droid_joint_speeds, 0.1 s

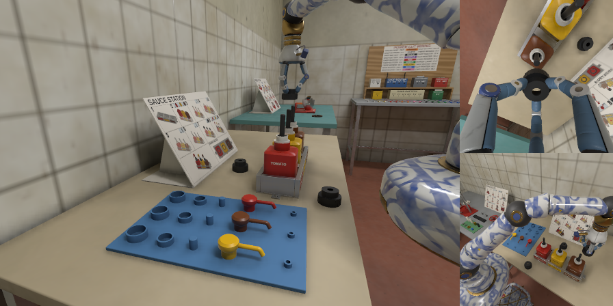R joints 33 50 -34 51 25 85 -63, 466 -436 275, -1 -1 -100, 100 8 -1, 34, tips 0 -24 146, 21 13 146, -22 13 146. Torso joints 568. Base. Camera 346 524 314, 34 -90 -29, -94 -35 -2

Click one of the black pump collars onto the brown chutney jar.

[-0.26, -0.33, -0.05, 0.82, -0.08, -0.44, -0.11, 0.86, 0.000, 0.000, 0.000, 0.000, 0.000, 0.000, 0.000, 0.000, 0.000, 0.000, 0.000, 0.000, 0.00]
